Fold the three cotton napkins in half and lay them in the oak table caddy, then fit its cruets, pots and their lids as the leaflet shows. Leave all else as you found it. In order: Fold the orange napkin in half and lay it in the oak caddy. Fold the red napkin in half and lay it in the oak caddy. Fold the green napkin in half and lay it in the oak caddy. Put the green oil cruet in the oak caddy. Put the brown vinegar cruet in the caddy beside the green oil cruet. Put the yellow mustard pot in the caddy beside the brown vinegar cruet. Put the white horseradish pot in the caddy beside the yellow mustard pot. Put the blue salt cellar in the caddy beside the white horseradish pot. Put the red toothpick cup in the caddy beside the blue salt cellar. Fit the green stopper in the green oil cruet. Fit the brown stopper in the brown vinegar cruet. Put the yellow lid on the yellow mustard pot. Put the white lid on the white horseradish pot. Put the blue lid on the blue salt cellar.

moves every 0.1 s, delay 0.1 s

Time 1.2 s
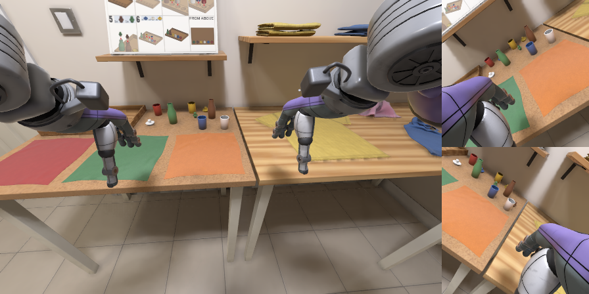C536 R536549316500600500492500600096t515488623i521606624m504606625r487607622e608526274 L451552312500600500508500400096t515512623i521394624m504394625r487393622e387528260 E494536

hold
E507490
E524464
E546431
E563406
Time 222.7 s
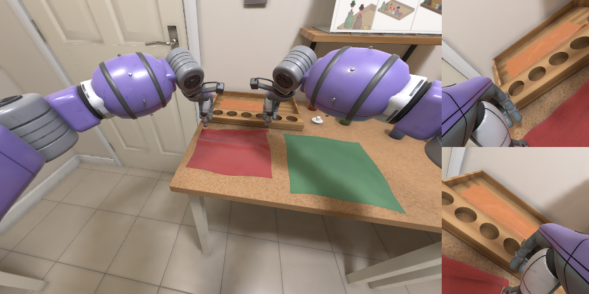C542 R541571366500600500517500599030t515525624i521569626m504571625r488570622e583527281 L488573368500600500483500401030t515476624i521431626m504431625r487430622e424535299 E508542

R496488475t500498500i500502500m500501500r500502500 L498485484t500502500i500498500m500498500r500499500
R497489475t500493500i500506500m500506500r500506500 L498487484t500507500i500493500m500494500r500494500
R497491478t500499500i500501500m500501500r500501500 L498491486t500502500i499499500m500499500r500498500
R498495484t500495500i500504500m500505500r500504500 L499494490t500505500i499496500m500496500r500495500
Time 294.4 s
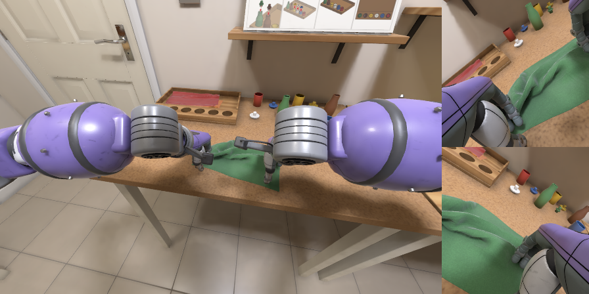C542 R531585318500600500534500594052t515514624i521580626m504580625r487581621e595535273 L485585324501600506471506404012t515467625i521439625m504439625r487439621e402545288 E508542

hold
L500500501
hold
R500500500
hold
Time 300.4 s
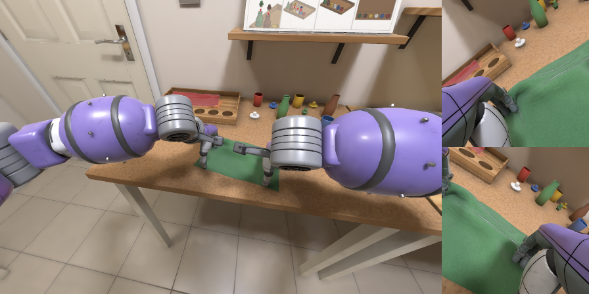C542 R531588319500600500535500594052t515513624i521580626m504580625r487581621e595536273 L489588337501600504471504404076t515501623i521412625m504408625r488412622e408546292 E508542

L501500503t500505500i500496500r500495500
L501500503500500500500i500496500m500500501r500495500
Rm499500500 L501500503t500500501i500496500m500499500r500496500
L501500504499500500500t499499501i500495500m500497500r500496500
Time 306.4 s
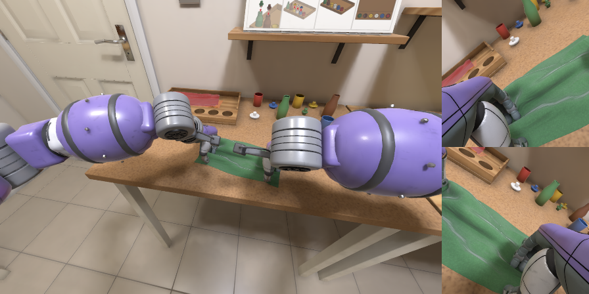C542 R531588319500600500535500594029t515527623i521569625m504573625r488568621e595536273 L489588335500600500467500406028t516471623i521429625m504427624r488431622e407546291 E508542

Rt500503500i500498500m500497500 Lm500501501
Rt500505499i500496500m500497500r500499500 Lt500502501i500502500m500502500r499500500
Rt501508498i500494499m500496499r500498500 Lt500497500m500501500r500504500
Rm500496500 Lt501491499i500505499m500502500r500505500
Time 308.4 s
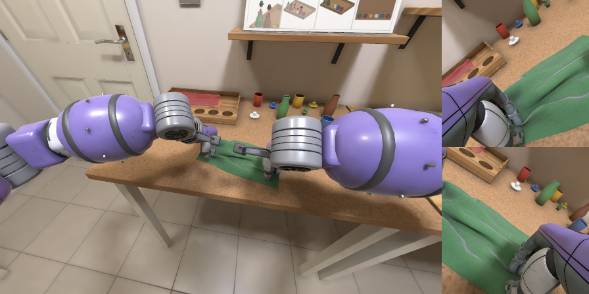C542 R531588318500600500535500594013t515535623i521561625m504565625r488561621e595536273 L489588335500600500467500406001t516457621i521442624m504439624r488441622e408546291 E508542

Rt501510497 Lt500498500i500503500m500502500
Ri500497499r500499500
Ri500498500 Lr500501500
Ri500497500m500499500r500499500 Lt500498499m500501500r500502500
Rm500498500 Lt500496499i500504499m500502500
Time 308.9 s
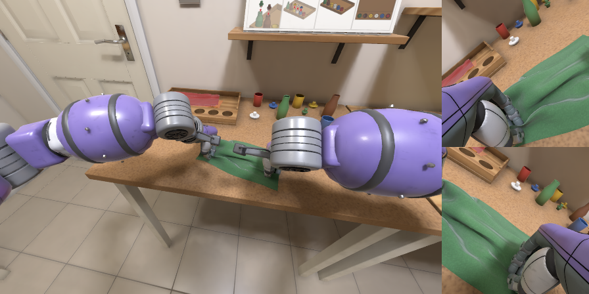C542 R531588318500600500535500594001t516544621i521557624m504561624r488559621e595536273 L489588335500600500467500406001t516458622i521443624m504440624r488444622e408546291 E508542

Rt500504499i500496499r500498500
Rm500498500 Lt501494498i499505499
Ri500496499 Lt501493497m500502499r500501500
Rt500505499r500499500 Lt501492497i499506498m500503499
Ri500495499m500499500r500499500
Rt500505498m500498500
Rt500506498i499494499r500498500
Ri499494498
Rm500498499
Rt501507497i500494498r500499500
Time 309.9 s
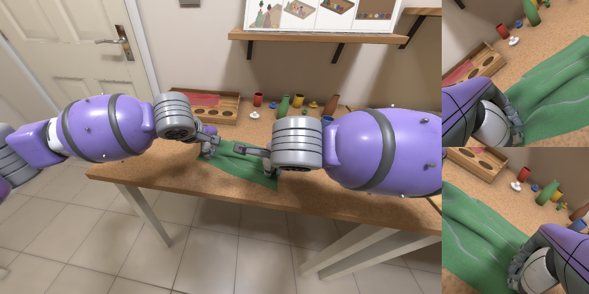C542 R531588319500600500535500594000t516544622i521557625m504558624r488555621e595536273 L489588335500600500467500406000t515458622i520443625m504443624r488446622e408546291 E508542

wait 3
R500500500 L500500500
R500499500 L500498500
R500496500 L500495500
R499492500 L500492500
R499488500 L501488500r500501500
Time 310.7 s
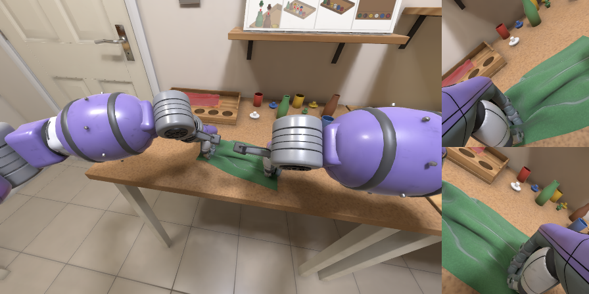C542 R531587318500600500535500594000t516544622i521556625m504557624r488554621e595536273 L489587335500600500467500406000t515458622i520443625m504443624r488446622e408546291 E508542

R499486501 L501485500
R499488501 L501486500
R499490500 L501489500e501491502
R500494500 L501493500
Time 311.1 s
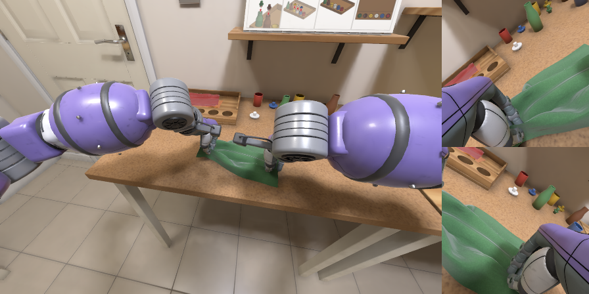C542 R531582319500600500535500594000t516544622i521556625m504557623r488554621e595533274 L489582335500600500467500406000t515458622i520443625m504443624r488446622e408544292 E508542

R500496500 L500496501
hold
L500499500
hold
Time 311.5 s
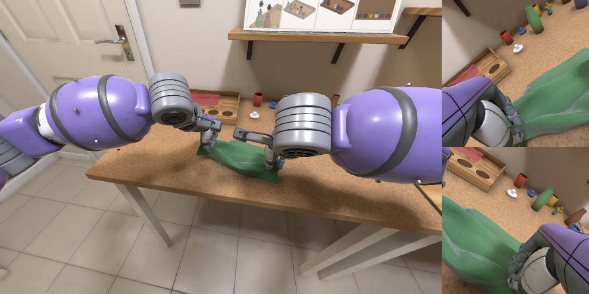C542 R530580319500600500535500594000t516544622i521556625m504557623r488554621e595532274 L489580335500600500467500406000t515458622i520443625m504443624r488447622e408542293 E508542

L500500500
hold
R500499501 L500499500
R500497501 L500497500
R500493501500499500500 L500492500
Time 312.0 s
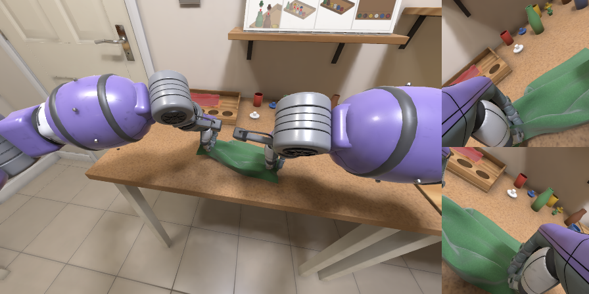C542 R531580319500600500535500594000t515544622i521556625m504557623r488554621e595532274 L489579335500600500467500406000t515458622i520443625m504443624r488447622e408542293 E508542

R501488502 L500486500
R501483504500499500500 L500480500500499500500
R501478504500499500500 L500476501
R501475504500498500500 L500472501500498500500
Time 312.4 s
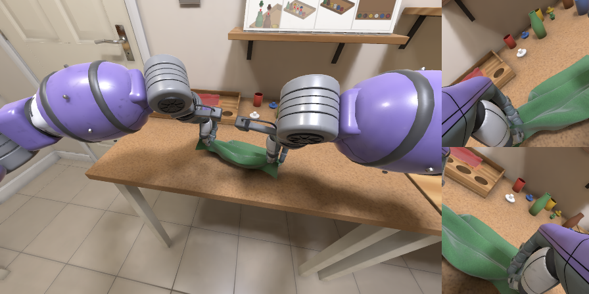C542 R531574320500600500533500594000t515545622i521556625m504557623r488554621e595530274 L489573335500600500468500405000t515458622i520443625m504443624r488447622e409539293 E508542

R501474504500498500500 L500470500
R501474504500498500500 L501470500500499500500
R501473503500498500500 L501471500500498500500e504483503
R501473502500498500500e501483497 L500471500
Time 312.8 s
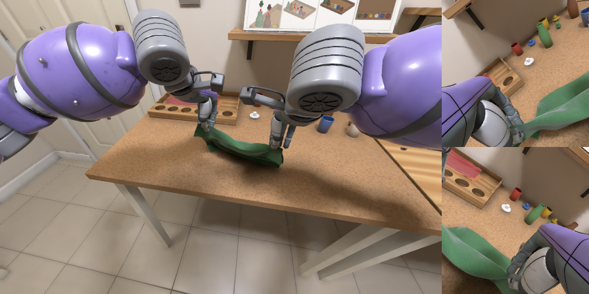C542 R531563322500600500531500595000t515545622i521556625m504557623r488554621e595524273 L490560336500600500470500405000t515458622i520443625m504443624r488447622e411534295 E508542

R501473501500497500500 L500471499500498501500
R501472501500497500500 L500471498500498500500
R501473501500498500500 L500471497500497500500
R500472501500498500500 L499470496500497500500
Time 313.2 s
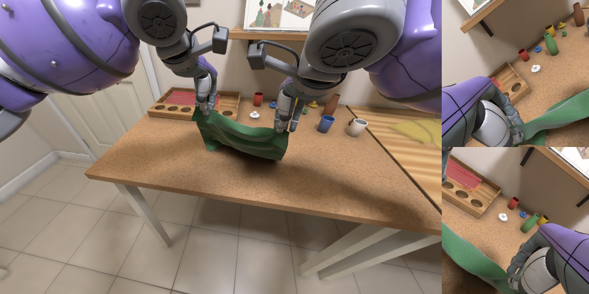C542 R532551322500600500527500596000t515545621i521556625m504557623r488554621e595518272 L489547335500600500473500404000t515458622i520443625m504443624r488447622e413526296 E508542

R500473501500497500500 L499471495500497500500
R501471501500496500500 L499471494500497500500
R501472500500497500500 L499472494500497500500e505481500
R501474500500497500500 L500473494500497500500e505480498
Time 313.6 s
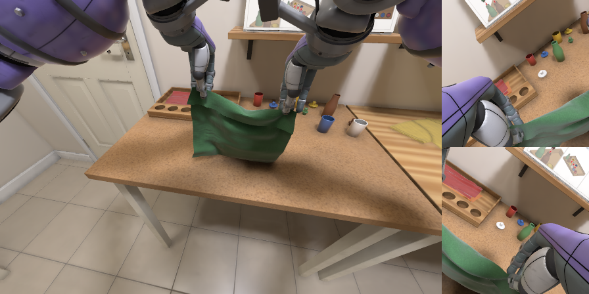C542 R532539322500600500522500597000t515545621i521556625m504557623r488554621e594512271 L489535333500600500477500403000t515458622i520443625m504443624r488447622e416520296 E508542

R501479500 L500478495500497501500e505481498
R500485500500498500500 L500485496e502485497
R500490501 L499490498500499500500e499488496
R500494500 L499494499e498493497
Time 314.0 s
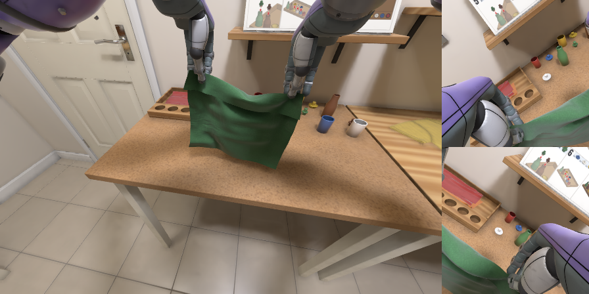C542 R532531322500600500519500598000t515545621i521556625m504557623r488554621e593508270 L489527331500600500480500402000t515458622i520443625m504443624r488447622e417512295 E508542

R500498500 Le499495498
hold
hold
hold
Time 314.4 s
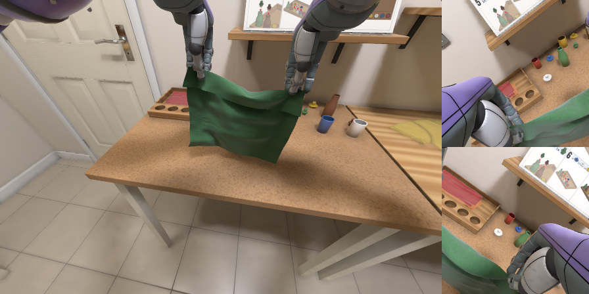C542 R532530322500600500519500598000t515545621i521556625m504557623r488554621e593508270 L489526331500600500481500402000t515458622i520443625m504443624r488447622e417510294 E508542

hold
hold
hold
hold
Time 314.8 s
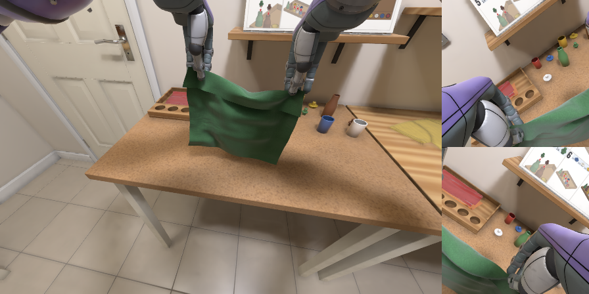C542 R532530322500600500519500598000t515545621i521556625m504557623r488554621e593508270 L489526331500600500481500402000t515458622i520443625m504443624r488447622e417510295 E508542

hold
hold
hold
hold
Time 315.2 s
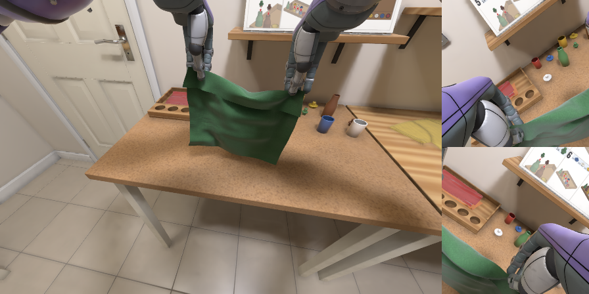C542 R532530322500600500519500598000t515545621i521556625m504557623r488554621e593508270 L489526331500600500481500402000t515458622i520443625m504443624r488447622e417510295 E508542

R500500499 L500502499
R500500498 L499504498
R500501496500499500500 L498507495500499500500
R500502493 L497510493
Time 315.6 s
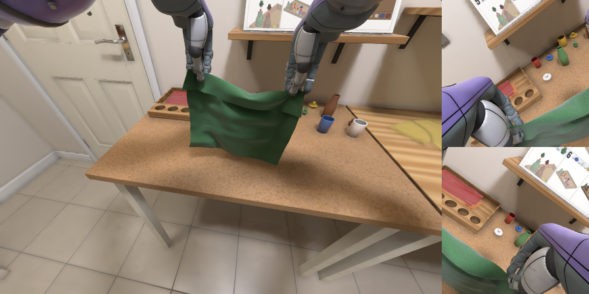C542 R532530322500600500519500598000t515545621i521556625m504557623r488554621e593508270 L488527330500600500481500402000t515458622i520443625m504443624r488447622e416511294 E508542

R499504489500499500500 L496514490500499500500
R499506486500499500500 L496516486
R499507483 L496515483499499500500
R498507481 L497512481
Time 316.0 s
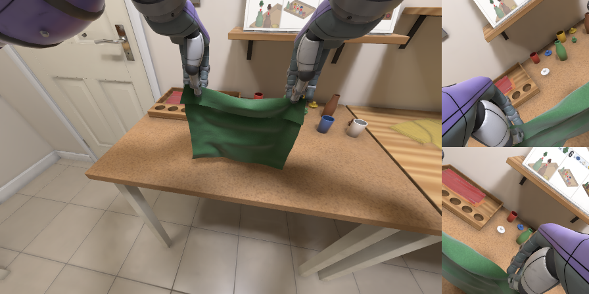C542 R532532317500600500518500598000t515545621i521556625m504557623r488554621e595509269 L487533325500600500482500402000t515458622i520443625m504443624r488447622e413513294 E508542

R497508481 L497511481
R498510485 L498511484500500500500
R500513498 L500512497
R501514511 L501513511
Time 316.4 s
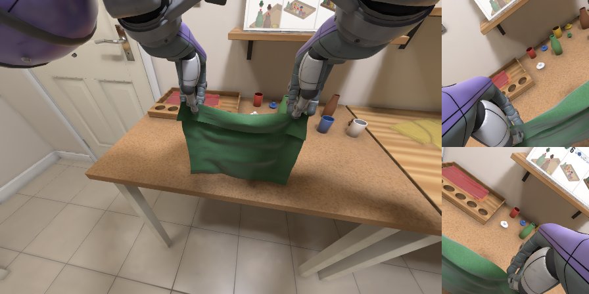C542 R531536310500600501517499598000t515545621i521556625m504557623r488554621e597510267 L486538318500600500483500402000t515458622i520443625m504443624r488447622e411516293 E508542

R502513518 L502513519
R503511520 L503512521
R503510521 L503510521
R503509520 L503509520
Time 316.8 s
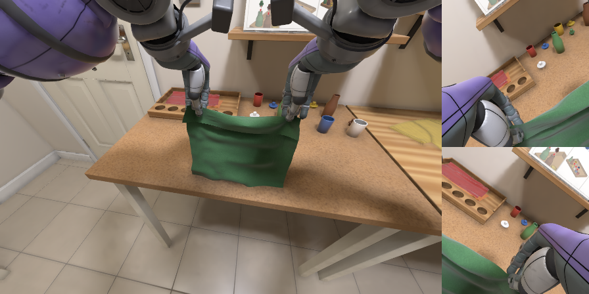C542 R532541317500600500518500598000t515545621i521556625m504557623r488554621e597513269 L487543326500600499483499402000t515458622i520443625m504443624r488447622e411519294 E508542

R503509520 L503509520
R503511519 L503510519e503503502
R503513519 L503512518
R502513518 L502513518
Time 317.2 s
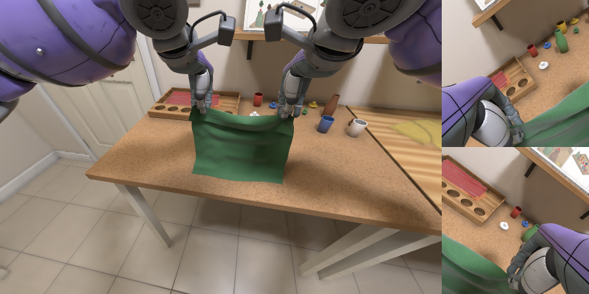C542 R533546326500600500517500598000t515545621i521556625m504557623r488554621e596516271 L488547334500600499483499402000t515458622i520443625m504443624r488447622e413522295 E508542

R502515517 L502514517
R502515516 L502514516
R502513513 L502513513
R502511510 L502511510
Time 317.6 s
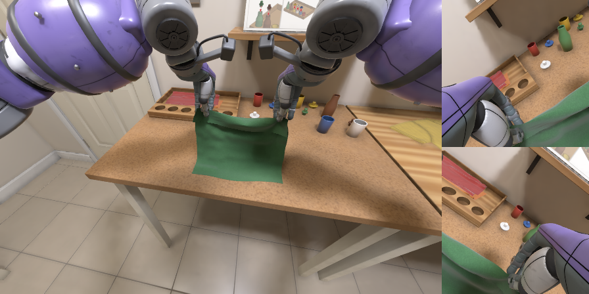C542 R534552333500600500518500598000t515545621i521556625m504557623r488554621e595520272 L489553341500600500483500402000t515458622i520443625m504443624r488447622e414525296 E508542

R501508507 L501507507
R501505504 L501504504
hold
R500500500
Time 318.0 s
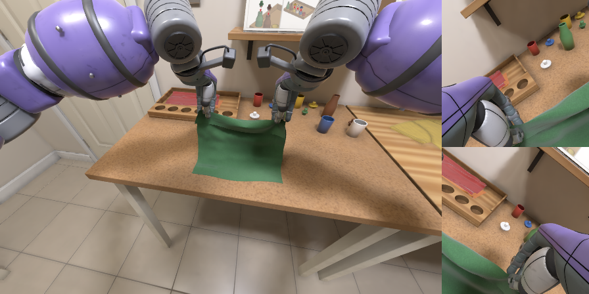C542 R535555336500600500517500598000t515545621i521556625m504557623r488554621e594522273 L490556344500600500483500402000t515458622i520443625m504443624r488447622e415527297 E508542

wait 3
R500502502 L500502502
R501504504 L500504504
R501509507 L501508507
R502513511 L501512511
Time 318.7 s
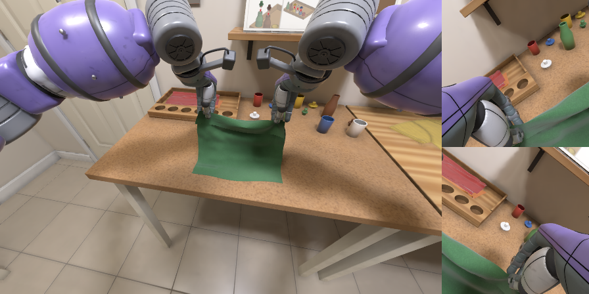C542 R535556337500600500517500598000t515545621i521556625m504557623r488554621e594522273 L490557345500600500483500402000t515458622i520443625m504443624r488447622e415527297 E508542

R503518515 L502517516
R503521518 L502520519
R503522520 L503521520
R503522521 L503521521e507507503
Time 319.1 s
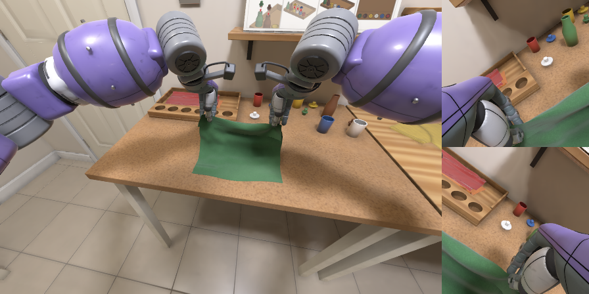C542 R536563343500600500517500598000t515545621i521556625m504557623r488554621e593526275 L490564351500600499483499402000t515458622i520443625m504443624r488447622e417531298 E508542

R504522521 L503521521
R503521520 L503520520
R503521521 L502521520
R503521522 L503520521
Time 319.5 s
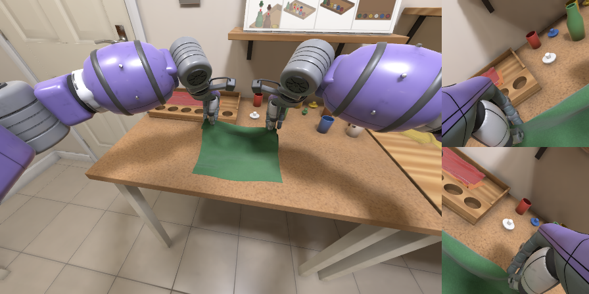C542 R537572351500600500518500598000t515545621i521556625m504557623r488554621e590531277 L492573360500600499483499402000t515458622i520443625m504443624r488447622e421534300 E508542

R503521522 L503520522
R503520521 L503519522
R503517518 L502516519
R502513514 L502513514
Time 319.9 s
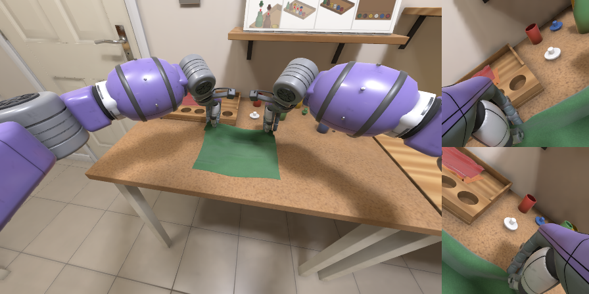C542 R538581361500600500518500598000t515545621i521556625m504557623r488554621e585535280 L493581369500600499483499402000t515458622i520443625m504443624r488447622e427538301 E508542

R501508510 L502508509
R500505506 L501504506
L500502503
hold
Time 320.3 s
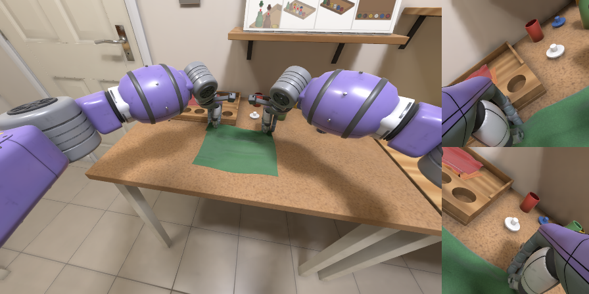C542 R539585366500600500517500598000t515545621i521556625m504557623r488554621e582537282 L493585374500600500483500402000t515458622i520443625m504443624r488447622e430540302 E508542

hold
R501500500
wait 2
R500500501t501506498 L500500501
Rt501505498i499495498 Lt501493498i500505498
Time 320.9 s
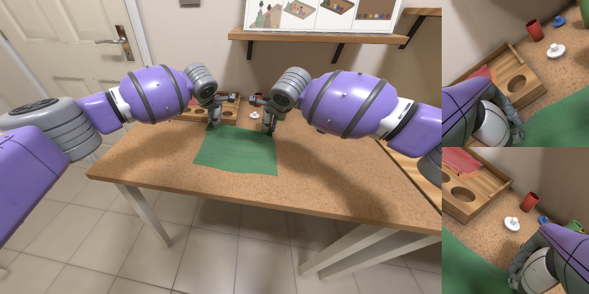C542 R539585366500600500518500598000t515545621i521556625m504557623r488554621e582537282 L494585374500600500483500402000t515458622i520443625m504443624r488447622e430540302 E508542

R500499502t501501500i499497499m500501501r500501500 L501499502t500497499i500503499m500501500r500498500
R500499502t501493502i500501500m500503502r500505500 Lt500505501i500499500m500498501r500494500
R500499502t500488503i500505501m500505502r500508500 L500499502t500511502i500495501m500496501r500492500
Rt501489503m500503501r500506500 L500500502i500496501m500497501
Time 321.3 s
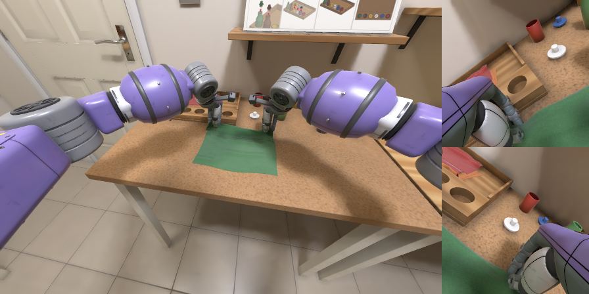C542 R539585366500600500518500598000t515543622i521557625m504558624r488555621e582537282 L494585374500600500483500402000t515458622i521443625m504442625r488445622e431540302 E508542

R500499502t500489501i500507500m500505500r500507500 L500499502t500510501i500493500m500494500r500493500
Li500496500
Rt500496500i500503500 L500499501
hold
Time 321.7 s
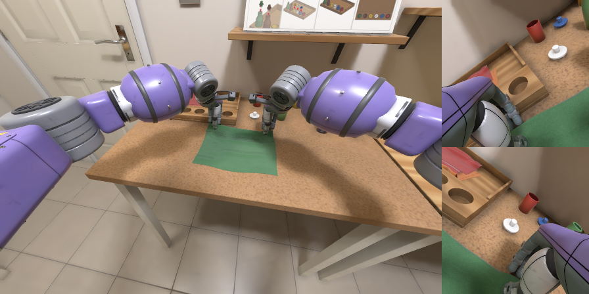C542 R539585367500600500518500598018t515530624i521563625m504563625r488564621e581537282 L494585375500600500483500402018t515470624i521437625m504437625r488436622e431540302 E508542

Lm500498501
hold
R500500501i500501500m500501500r500501500 Li500499500m500496501
R500499502 L500500502
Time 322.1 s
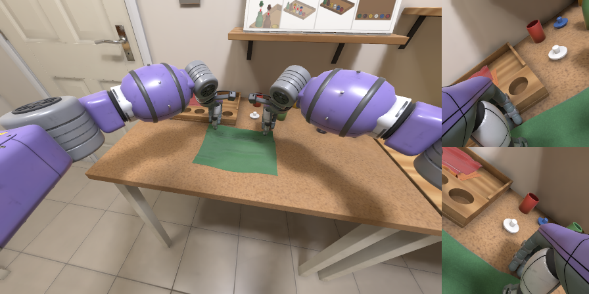C542 R539585367500600500518500598021t515529625i521565626m504564625r488565621e581537283 L494585375500600500483500402020t515471624i521436625m504437625r488435622e431540303 E508542

R500498503t500498500i500502500m500502500r500502500 L500498503t500502500i500497500m500494501r500498500
R501495505m500502500 L501495505m500493502
R501493506t500498500i500502500m500502500r500502500 L501493507t500503500m499491502r500497500
R501489504t500496500i500504500m500504500r500504500 L501490505t500504500i500497500m499488501r500496500
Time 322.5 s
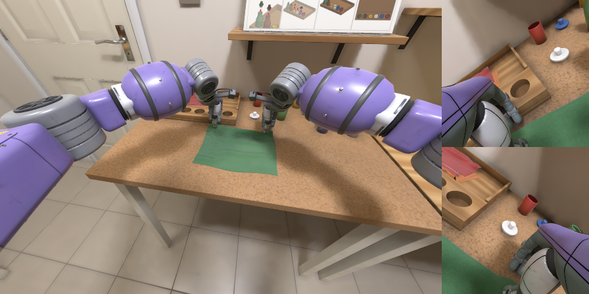C542 R539583369500600500518500598025t515527625i521567626m504566625r488567621e581536283 L494583377500600500483500401024t515473624i521433625m504434625r488433622e432540303 E508542

R500485500t500498500i500502500m500502500r500502500 L500485501t500503500m499492501r500497500e500489501
R500481494t500495500i500505500m500505500r500505500 L499481493t500505500i500495500m500492500r500495500
R499481487t500498500i500501500m500502500r500501500 L498480487t500503500i500497500m501500500r500497500
R498484482t500494500i500506500m500506500r500506500 L497484482t500506500i500495500m501499499r500495500
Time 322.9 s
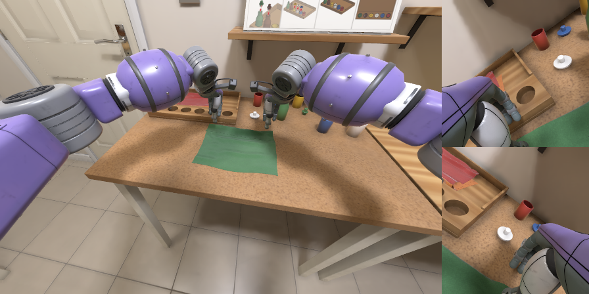C542 R539577367500600500518500598032t515523625i521571626m504571625r488571621e581533283 L494576375500600500483500402035t515477624i521429625m503424626r488428622e432536303 E508542

R497488480t500498500i500501500m500501500r500501500 L497489480t500503500m500501499r500497500
R497492478t500494500i500506500m500506500r500506500e513492492 L497492478t500505500i500495500m500497499r500495500
R496494476t500498500i500501500m500501500r500501500 L497494476t500503500i500498500m500499500r500498500
R497496477t500495500i500505500m500505500r500505500 L497496477t500504500i500496500m500497500r500496500
